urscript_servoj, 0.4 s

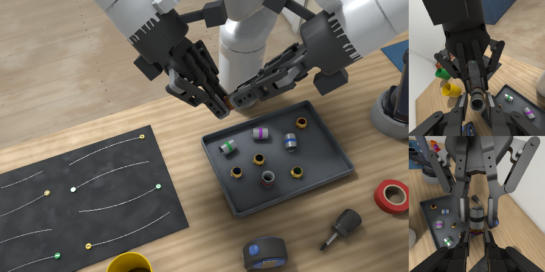R joints 67 -38 96 137 -10 55 140, 254 -305 221, 11 74 -66, 92 17 34, 21. L joints 107 26 36 112 17 0 1, 238 -260 245, 37 -65 -66, -89 -4 -46, 32. Camera 568 -180 664, -48 -22 -85, -40 92 -2
servoj([1.1765, -0.6676, 1.6781, 2.3908, -0.1673, 0.9598, 2.4458]) # right
rq_move(192) # right
servoj([1.8596, 0.4565, 0.6220, 1.9470, 0.2921, -0.0051, 0.0236]) # left
rq_move(160) # left

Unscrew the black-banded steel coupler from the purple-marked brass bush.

rq_move(254) # right
servoj([1.8447, 0.4535, 0.6053, 1.9450, 0.6861, -0.0030, 0.4227]) # left
